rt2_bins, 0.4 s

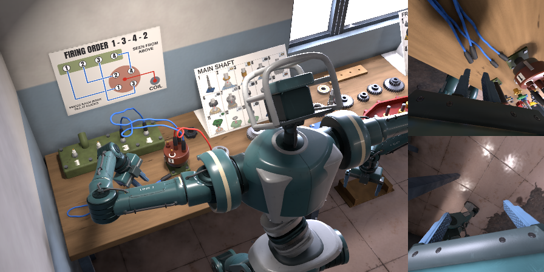R 137 -431 695, 0 0 -100, -70 -71 0, 110. L 368 379 853, -6 -44 -89, 65 -69 30, 25. Base. Camera -785 543 2211, 67 -24 -70, -37 -93 -3

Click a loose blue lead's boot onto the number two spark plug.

0 128 128 128 128 128 128 0 142 152 112 122 192 183 197 128 128 128
